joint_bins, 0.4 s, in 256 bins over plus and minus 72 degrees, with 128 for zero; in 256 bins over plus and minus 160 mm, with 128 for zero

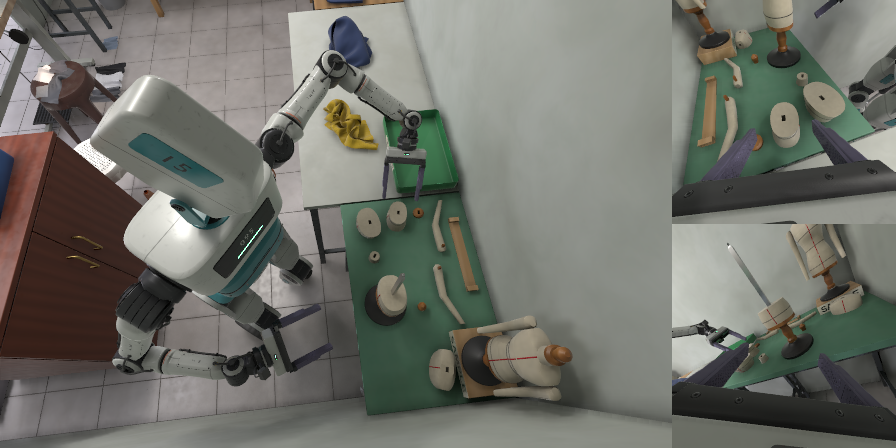R joints -22 31 -9 127 -93 38 -22, 375 -63 919, 52 84 -18, 57 -50 -65, 128. L joints 58 97 -87 86 -32 61 -103, 369 461 890, 31 -64 -71, -90 -43 0, 102. Torso joints 380. Base. Camera 487 -127 1950, -22 33 -92, 85 52 -2

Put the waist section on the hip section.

128 128 128 128 128 128 128 255 124 119 125 131 128 114 128 203 128 128 128 128
